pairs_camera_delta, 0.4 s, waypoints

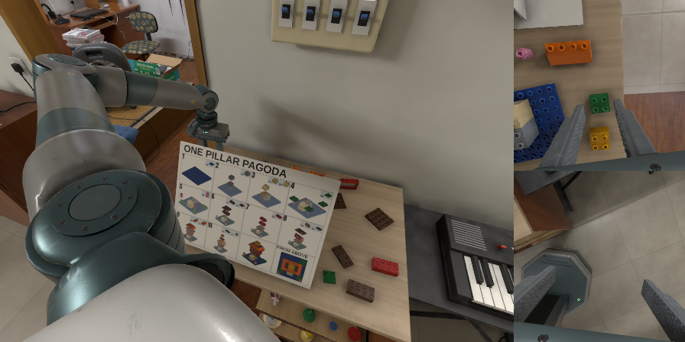R 479 321 202, 0 71 71, 61 56 -56, 128. L -161 -36 931, 0 71 71, -96 -19 19, 43. Base. Head 52 45. Camera 1475, 0 -71 -71

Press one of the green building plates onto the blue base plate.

R: position x=+0 y=+0 z=+0 rotation rx=+0.1 ry=+0.0 rz=+0.0 | L: position x=+1 y=+15 z=+16 | base forward=+0 left=+0 turn_left=+0.0 | head pan=-0.1 tilt=+0.0
